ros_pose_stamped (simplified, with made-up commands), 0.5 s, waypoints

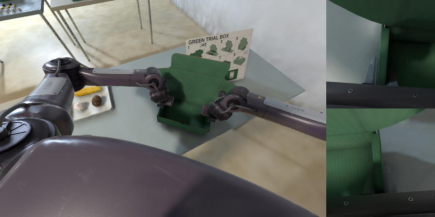R 492 -119 836, 40 1 -92, 2 -100 0, 9. L 490 137 836, 40 0 -92, 2 -100 0, 9. Base. Camera 119 20 1440, 47 16 -87, 32 -95 0
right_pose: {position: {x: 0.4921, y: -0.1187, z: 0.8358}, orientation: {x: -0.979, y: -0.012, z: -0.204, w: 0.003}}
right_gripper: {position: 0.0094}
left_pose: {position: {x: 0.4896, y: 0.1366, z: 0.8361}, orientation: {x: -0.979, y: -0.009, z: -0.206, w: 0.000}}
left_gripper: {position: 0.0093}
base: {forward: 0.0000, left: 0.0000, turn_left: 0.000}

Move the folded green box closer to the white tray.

right_pose: {position: {x: 0.5219, y: -0.0145, z: 0.8363}, orientation: {x: -0.976, y: -0.066, z: -0.207, w: 0.014}}
right_gripper: {position: 0.0000}
left_pose: {position: {x: 0.4920, y: 0.2369, z: 0.8357}, orientation: {x: -0.977, y: -0.062, z: -0.205, w: 0.011}}
left_gripper: {position: 0.0000}
